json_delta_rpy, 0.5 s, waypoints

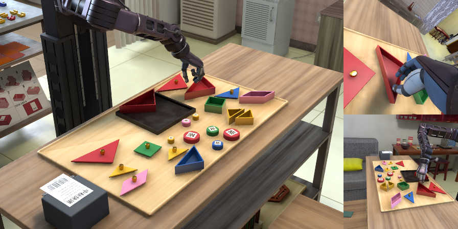R 466 27 72, -5 -7 -100, 59 80 -9, 17, tips 12 24 105, 20 54 105, 5 54 105, -8 34 56, -18 33 50. Base. Camera 1380 -1233 838, -54 67 -51, 79 62 -1

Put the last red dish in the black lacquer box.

{"arm": {"position": {"x": 27.1, "y": 81.0, "z": -12.1}, "rotation": {"roll": -0.2, "pitch": 0.0, "yaw": 7.4}, "grip": 0.22, "thumb": {"thumb_x": 0.0, "thumb_y": 0.1, "thumb_z": 0.0}, "index": {"index_x": 0.0, "index_y": -0.1, "index_z": 0.0}, "middle": {"middle_x": 0.0, "middle_y": -0.1, "middle_z": 0.0}, "ring": {"ring_x": 0.0, "ring_y": 0.0, "ring_z": 0.1}, "little": {"little_x": -0.6, "little_y": 0.1, "little_z": -0.6}}, "base": {"forward": -0.1, "left": 0.0, "turn_left": 0.0}}
